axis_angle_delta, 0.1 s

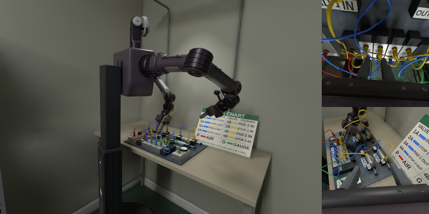R 399 -316 1129, 10 82 -56, 99 -6 9, 70. L 244 -4 963, -55 -18 -81, 31 -95 0, 24. Base. Camera -381 -991 1339, 54 83 -16, 84 -54 4

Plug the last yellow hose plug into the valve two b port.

right position: 0.0 0.0 0.0; rotation: -0.98 -0.21 -0.06 0.1
left position: -0.2 2.5 3.3; rotation: -0.22 0.87 -0.44 0.2
base: 0.0 0.0 0.0
